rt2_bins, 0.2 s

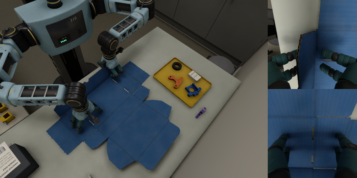R 519 -193 14, 1 0 -100, 13 -99 0, 112, tips 18 -66 131, 19 66 131, -19 67 131, -19 -67 131. L 389 47 12, 1 -1 -100, 99 12 1, 32, tips 19 24 109, 19 -24 109, -19 -24 109, -19 24 109. Base. Camera 830 -255 739, -34 38 -86, 68 73 6

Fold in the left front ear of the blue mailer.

0 128 128 128 128 128 128 24 128 128 128 128 128 128 128 128 128 128 129 128 132 155 127 129 129 117 181 128 128 128 128 128 128 128 128 128 128 128 128 128 128 128
